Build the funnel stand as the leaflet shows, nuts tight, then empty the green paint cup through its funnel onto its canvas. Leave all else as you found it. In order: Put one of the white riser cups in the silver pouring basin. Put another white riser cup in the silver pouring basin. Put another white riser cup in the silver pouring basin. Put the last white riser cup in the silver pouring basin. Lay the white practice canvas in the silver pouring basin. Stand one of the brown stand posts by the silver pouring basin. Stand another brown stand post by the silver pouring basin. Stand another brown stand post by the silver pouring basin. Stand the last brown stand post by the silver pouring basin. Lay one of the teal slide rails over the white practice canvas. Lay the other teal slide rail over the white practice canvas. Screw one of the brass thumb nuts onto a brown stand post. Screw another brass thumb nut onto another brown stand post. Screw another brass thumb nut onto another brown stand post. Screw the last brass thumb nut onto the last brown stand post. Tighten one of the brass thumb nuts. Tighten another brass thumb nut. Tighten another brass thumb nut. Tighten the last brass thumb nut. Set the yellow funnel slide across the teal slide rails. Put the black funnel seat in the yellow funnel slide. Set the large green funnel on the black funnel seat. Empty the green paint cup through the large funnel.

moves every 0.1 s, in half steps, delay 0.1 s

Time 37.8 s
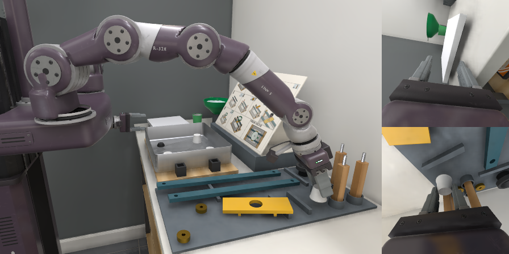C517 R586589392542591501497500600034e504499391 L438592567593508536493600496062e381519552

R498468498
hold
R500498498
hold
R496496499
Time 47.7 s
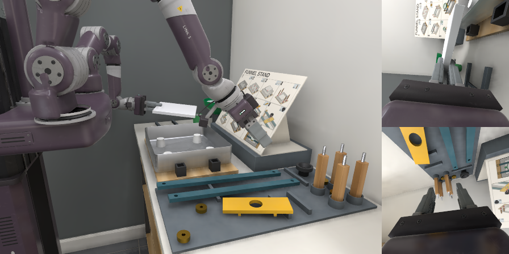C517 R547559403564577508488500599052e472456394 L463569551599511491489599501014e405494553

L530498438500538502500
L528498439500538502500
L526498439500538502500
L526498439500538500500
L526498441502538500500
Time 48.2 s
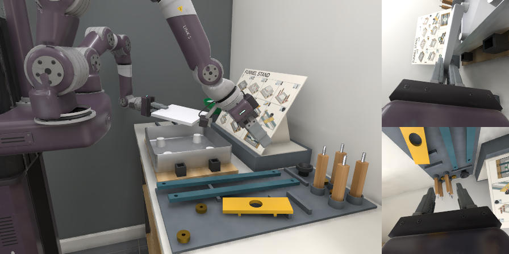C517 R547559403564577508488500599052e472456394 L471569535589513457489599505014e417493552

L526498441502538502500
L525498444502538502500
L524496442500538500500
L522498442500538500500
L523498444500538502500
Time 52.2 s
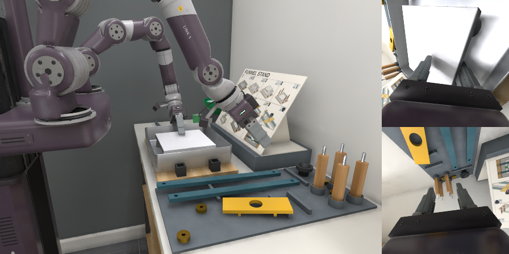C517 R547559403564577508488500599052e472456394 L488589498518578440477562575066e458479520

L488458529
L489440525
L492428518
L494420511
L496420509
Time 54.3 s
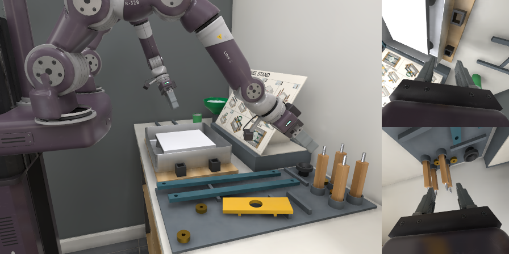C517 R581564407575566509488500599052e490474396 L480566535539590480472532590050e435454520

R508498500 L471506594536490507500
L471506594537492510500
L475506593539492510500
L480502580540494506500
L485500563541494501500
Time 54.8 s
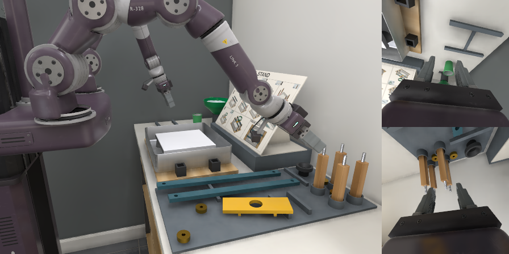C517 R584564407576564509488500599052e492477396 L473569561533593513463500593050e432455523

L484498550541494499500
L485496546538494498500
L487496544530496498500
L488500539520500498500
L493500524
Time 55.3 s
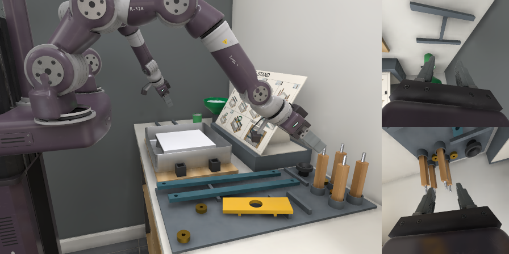C517 R584564407576564509488500599052e492477397 L469569575532584544459471586050e424468513

L498498509
hold
hold
hold
hold
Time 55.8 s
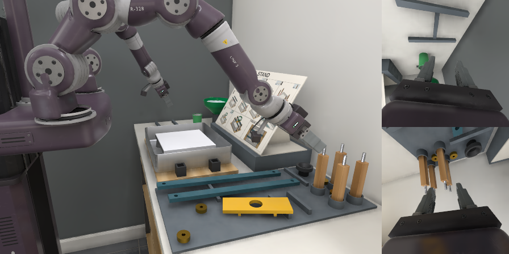C517 R585564407576564509488500599052e492477397 L468569579533582547459467585050e423470512

hold
R496498499
hold
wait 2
R515516501500500498500
R529534502
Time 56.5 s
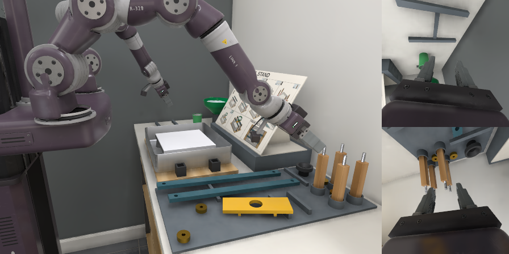C517 R584564407576564509488500599052e492477396 L468569579533582547459467585050e423470512

R535542503
R535540503
R531534503
R523528503
R513516501
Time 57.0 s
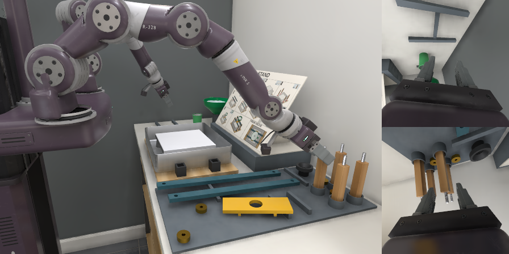C517 R593574408577564509488500599052e498489397 L469569579533582547459467585050e423470512

hold
hold
R498498498500500500460
R498498498500500500460
R500498498500500500461
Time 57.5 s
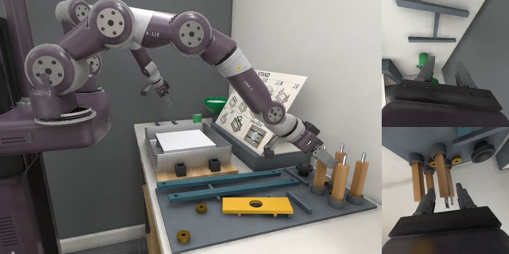C517 R595577409577563509488500599039e499492397 L468569579533582547459467585050e423470512

hold
R498494498
R498472498
R498446498
R498436498
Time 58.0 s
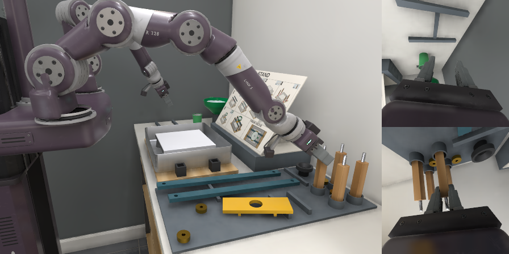C517 R595575408577563509488500599020e499491397 L469569579533582547459467585050e423470512

R496446499
R500466500
hold
hold
hold
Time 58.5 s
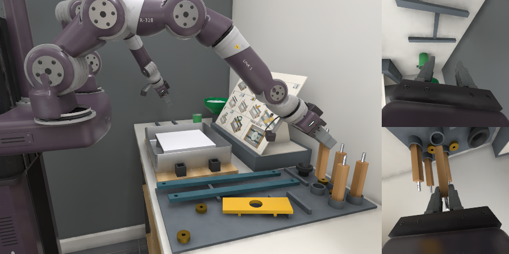C517 R595564409577564509488500599020e496483397 L468569579533582547459467585050e423470512

R471490500
R441478502500498500500
R411466507500496498500
R391462509500496500500
R383460509500496500500
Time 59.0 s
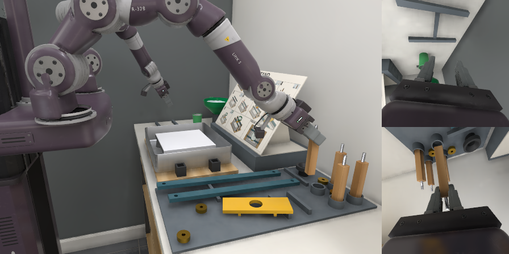C517 R584560409577563510487500599020e490474397 L469569579533582547459467585050e423470512

R382460511500494500500
R381462517500490500500
R382462530500486500500
R385466547500478502500
R393470566500470502500
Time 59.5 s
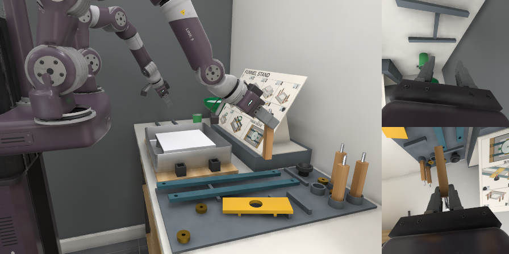C517 R554550414577562515480501598020e470456398 L468569579533582547459468585050e423470513

R404478584500460502500
R415482598502452500500
R429488605502448502500
R442494609500448502500
R448498611500450502500
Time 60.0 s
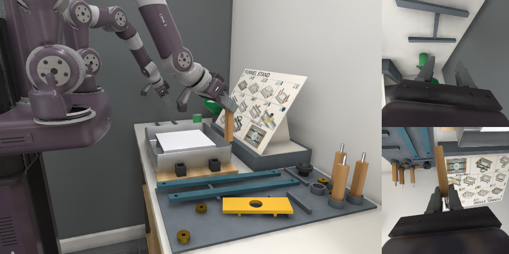C517 R530544436566562541447500585020e457448400 L468569579533582547459468585050e423470513

R453498612502450500500
R451498613502448500500
R450498611500448500500
R449496613500450500500
R447498616502450502500
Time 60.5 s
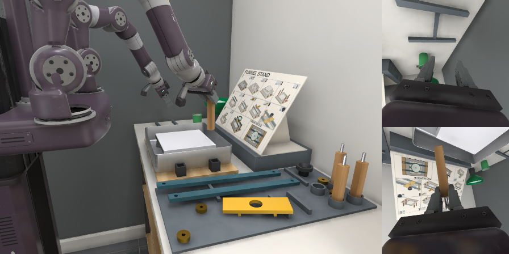C517 R518544466542563566415500553020e460449409 L468569579533582547459467585050e423470512

R448498618502450502500
R448496618500450500500
R446496618500452500500
R444496618502452500500
R446496618502454500500
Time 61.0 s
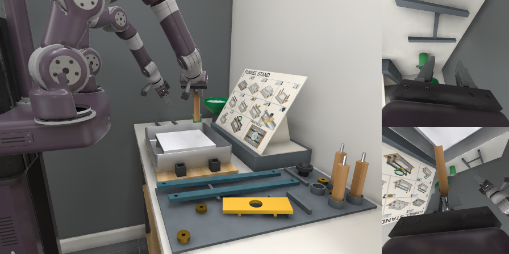C517 R505544498509564577401499512020e465454423 L469569579533582547459467585050e423470512

R447498616502456500500
R454512610502460500500
R464532598502468500500
R482558569502480500500
R498576539
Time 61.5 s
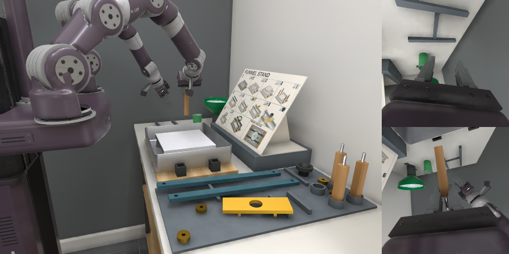C517 R493548527480563575403499475020e469468441 L468569579533582547459467585050e423470512

R505572515
R503552503
R500526498
R497508497
L498498498
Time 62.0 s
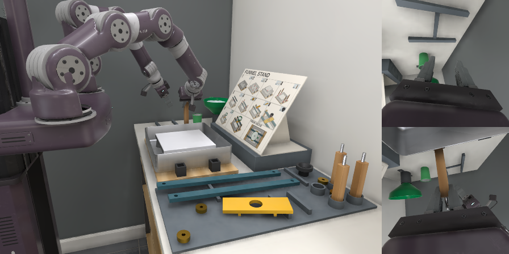C517 R493563533477563574404499472020e473482447 L469569579533582547459467585050e423470512

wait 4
R499496496
hold
hold
hold
R500508498
R499518496
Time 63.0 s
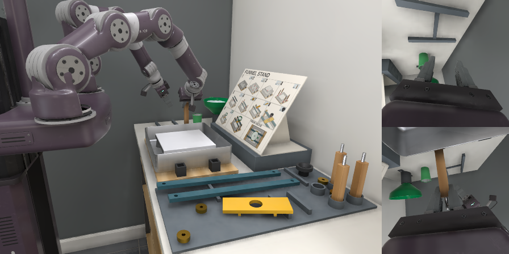C517 R493563533477563574404499472020e473482447 L468569579533582547459468585050e423470512

R499522496
R499520496
R500524498
R499530496
R499532496
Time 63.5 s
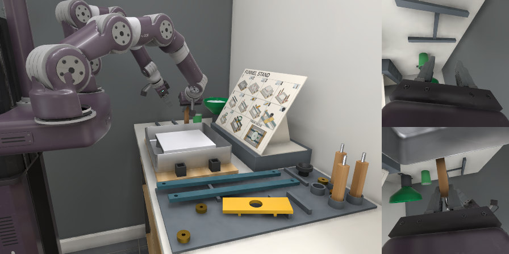C517 R493569533477563575404499471020e474486448 L468569579533582547459468585050e423470512

R499530496
R500518498
hold
hold
R499500496500500500531
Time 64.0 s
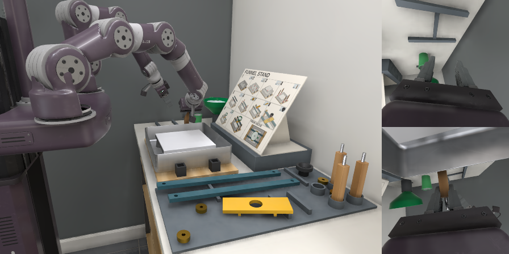C517 R493575533477563575404499471020e474491449 L468569579533582547459468585050e423470512

hold
hold
hold
R497494497
R501474485
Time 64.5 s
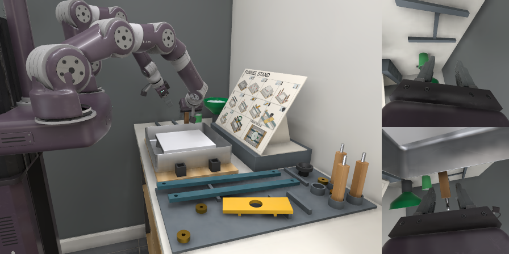C517 R493575533477563575404499471051e475491449 L468569579533582547459468585050e423470512

R506450472
R515432458500502500500
R525432444498508500500
R543454423496520499500
R563478405496532499500
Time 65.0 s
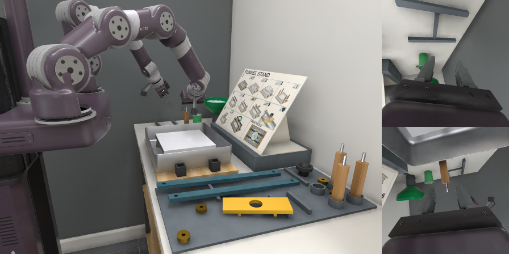C517 R496563525479563575403499474051e475479443 L468569579533582547459468585050e423470512

R576494396496538501500
R579500391496542501500
R581504391496544499500
R581504391496546499500
R580504389498546500500
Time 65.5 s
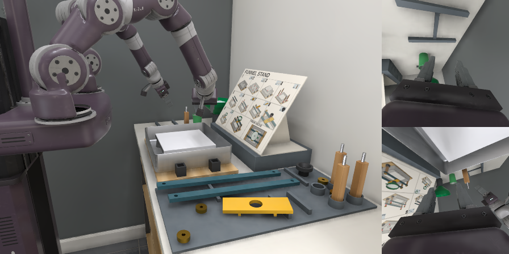C517 R515561499506565575400499508051e478468428 L468569579533582547459468585050e423470512

R580502389498546500500
R580502387498548498500
R580502387498548498500
R580502385500548498500
R580502385500548498500
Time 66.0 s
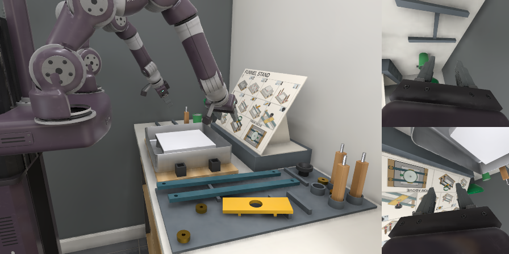C517 R536562470536567566412500548051e481465415 L468569579533582547459468585050e423470513

R580502385500548498500
R580502385500548498500
R580500385501548496500
R577500383501548496500
R577500383501546496500
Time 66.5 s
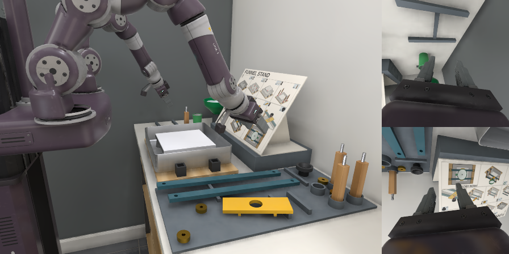C517 R557563440560565545440500580051e484467404 L468569579533582547459468585050e423470513

R575500382501546496500
R577500381501546496500
R575500384501544494500
R572498386501542494500
R565498394501540494500
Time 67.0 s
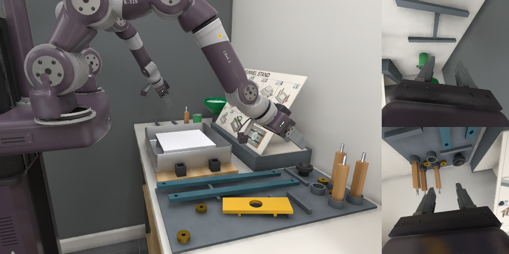C517 R577564411576563519475501597051e489473395 L468569579533582547459468585050e423470512

R549498416501530494500
R533498444501518496500
R518496470502510498500
hold
R499496496
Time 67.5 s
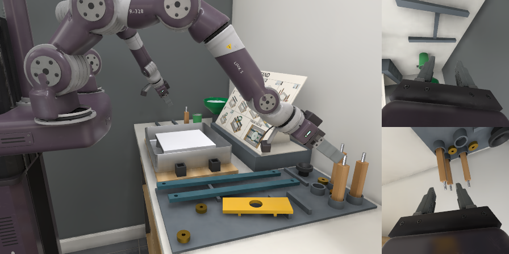C517 R589565392580560502497500600051e494479390 L468569579533582547459467585050e423470512

R498496498500500498500
hold
hold
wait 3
R498500500
hold
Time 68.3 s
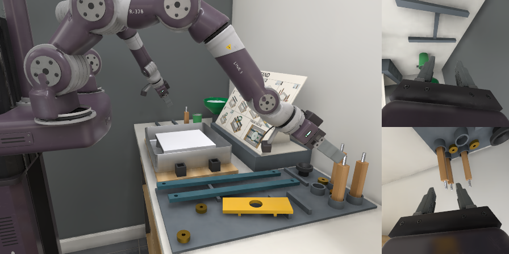C517 R589564392580559502498500600051e493479390 L468569579533582547459467585050e423470512

hold
hold
R514514499
R528532498
R536540498
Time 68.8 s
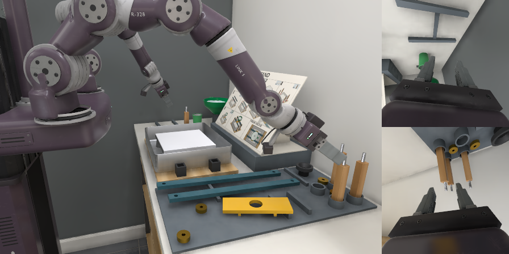C517 R591567392580559502498500600051e494481390 L468569579533582547459468585050e423470512

R537538500
R531534500
R524526499
R514514499
R504504499
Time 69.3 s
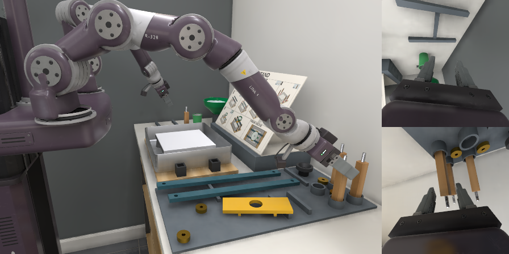C517 R599576392580560502498500600051e500494390 L468569579533582547459467585050e423470512

hold
hold
R498498498500500500460
R498498498500500500460
R498498498500500500466
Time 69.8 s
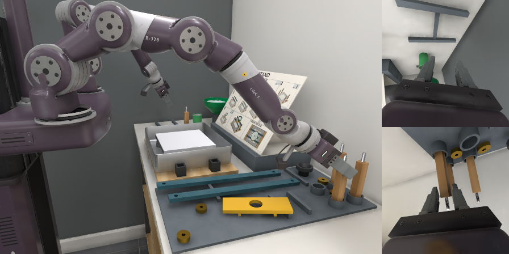C517 R600577392580559502498500600021e501496390 L468569579533582547459467585050e423470512

hold
R498492500
R498470500
R498446498
R498438498
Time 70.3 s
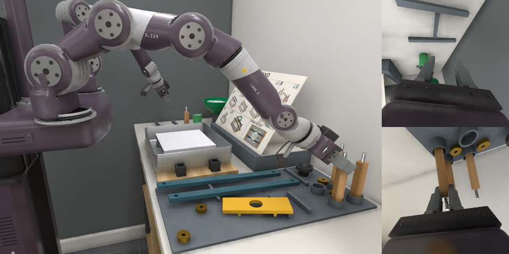C517 R600573392580559502498500600020e500494391 L469569579533582547459467585050e423470512

R498446498
R498468500
hold
R500496498
hold
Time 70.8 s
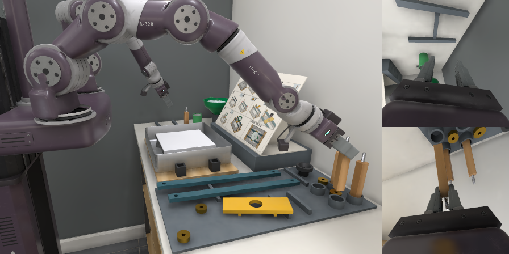C517 R600564392580560502498500600020e498486391 L468569579533582547459467585050e423470512

hold
R478484501
R456468503
R429454513500496500500
R411450525498494500500
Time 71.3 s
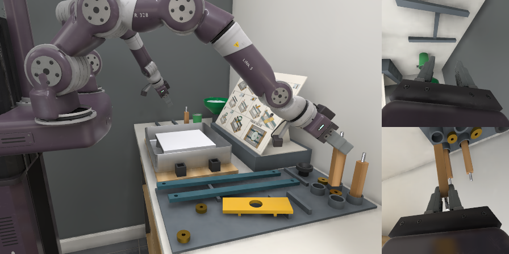C517 R594560393581559502497500600020e495481391 L469569579533582547459467585050e423470512

R403454543496490501500
R402464560498484500500
R406480575500474502500
R411490589503464503500
R414498596504462501500
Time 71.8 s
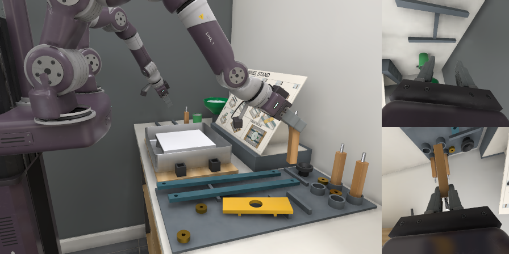C517 R569550408579559513482502598020e480463395 L468569579533582547459468585050e423470513

R415500598502462502500
R415502598500462502500
R413500600500460502500
R413500599502460502500
R413500599502460500500
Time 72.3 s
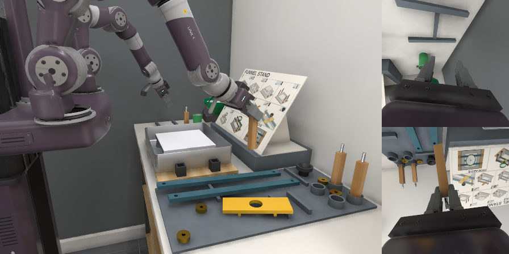C517 R548550434570560540450501587020e471457400 L468569579533582547459467585050e423470513

R413500599502458500500
R410500597500456502500
R408500597500456502500
R410500597500456500500
R410500595502456500500
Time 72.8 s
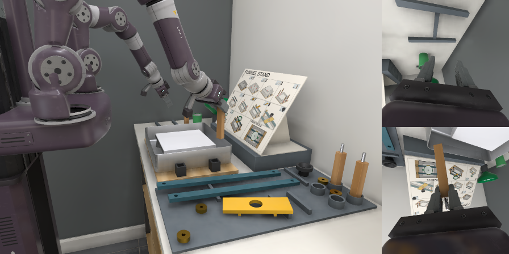C517 R525550460551560562422500563020e466455407 L468569579533582547459467585050e423470513

R408498595502456502500
R408498594500456502500
R408498594500456500500
R407500592500456500500
R407498592502456500500
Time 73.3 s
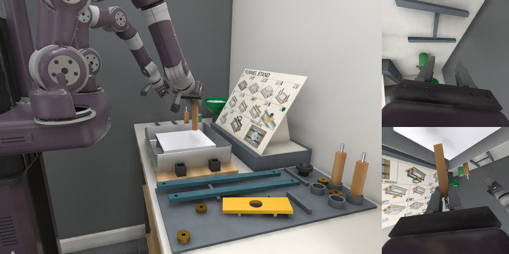C517 R502550485524560577404500529020e462455417 L468569579533582547459467585050e423470513

R407498590500458502500
R409498589500458502500
R409498589500460500500
R409498589502460500500
R408496587502462502500
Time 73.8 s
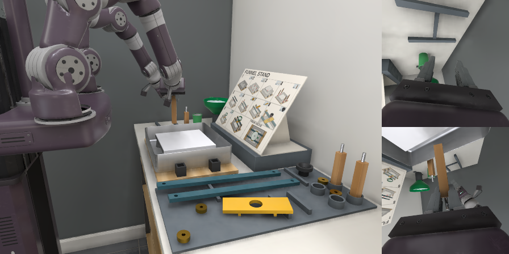C517 R479550510494560580400500493020e459458430 L468569579533582547459467585050e423470513

R415502582502466502500
R442530553500478500500
R471556525500488500500
R489558506
R496546501
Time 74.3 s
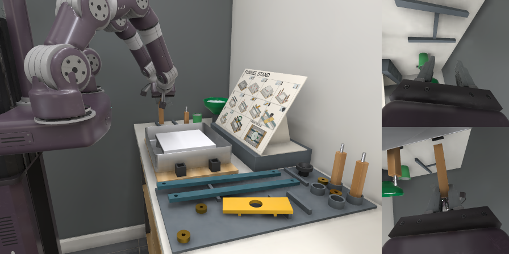C517 R464558525477560577404499472020e457466442 L468569579533582547459468585050e423470512

R498526498
hold
hold
R499498496
hold
hold
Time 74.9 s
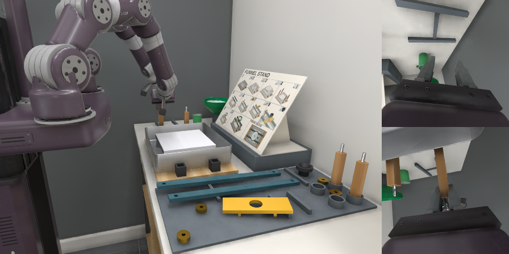C517 R464563525477560577404499472020e458471445 L468569579533582547459468585050e423470512

R499498496
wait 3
R499508496
R499518496502500500500
R500520498
R500518498
